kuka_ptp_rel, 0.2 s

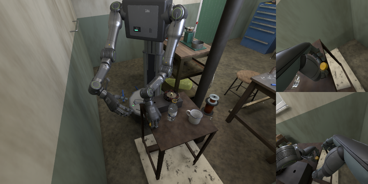R joints 55 -5 33 62 -74 -20, 684 133 914, -58 53 -62, 70 71 -6, 100, tips 18 -3 148, 25 115 150, 5 115 149, -15 116 145, -32 113 127. L joints 17 -1 80 -31 -76 58, 644 293 730, 0 0 -100, -64 -77 0, 36, tips 18 -27 148, 28 -81 149, 7 -81 149, -12 -48 79, -25 -46 71. Torso joints 825. Camera 1166 495 1561, -65 -37 -67, -45 89 -5

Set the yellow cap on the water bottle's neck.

R: GRIP(100.4)
L: GRIP(28.3)
L: SET_thumb({thumb_x 0.0, thumb_y -1.9, thumb_z 0.1})
L: SET_index({index_x 0.0, index_y 2.2, index_z 0.0})
L: SET_middle({middle_x 0.0, middle_y 2.3, middle_z 0.0})
